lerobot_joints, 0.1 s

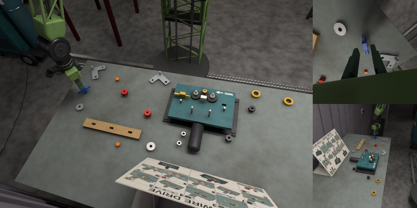R joints 17 54 103 1 23 15, 829 -238 912, 0 1 -100, -54 -84 0, 30. Torso joints 816. Base. Camera 1240 361 1648, -48 -26 -84, -34 94 -10
{"j1.pos": 17.3, "j2.pos": 54.2, "j3.pos": 103.3, "j4.pos": 0.6, "j5.pos": 22.6, "j6.pos": 15.1, "grip.pos": 29, "t1.pos": 815.6, "forward.pos": 0.0, "left.pos": 0.0, "turn_left.pos": 0.0}

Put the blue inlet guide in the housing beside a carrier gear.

{"j1.pos": 17.3, "j2.pos": 54.4, "j3.pos": 103.4, "j4.pos": 0.4, "j5.pos": 22.3, "j6.pos": 15.4, "grip.pos": 29, "t1.pos": 815.7, "forward.pos": 0.0, "left.pos": 0.0, "turn_left.pos": 0.0}
